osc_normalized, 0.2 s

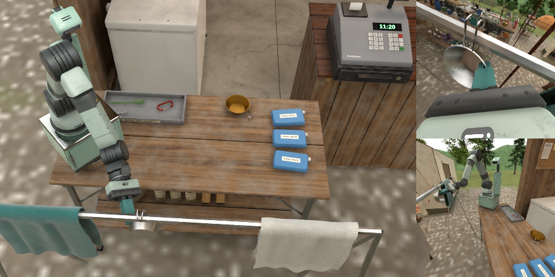R 589 -140 402, 88 -40 -27, -26 -87 42, 2. Camera 1182 -357 1610, -44 40 -80, 66 75 0

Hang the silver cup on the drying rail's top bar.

[0.012, -0.011, -0.051, 0.000, 0.000, 0.000, 1.00]
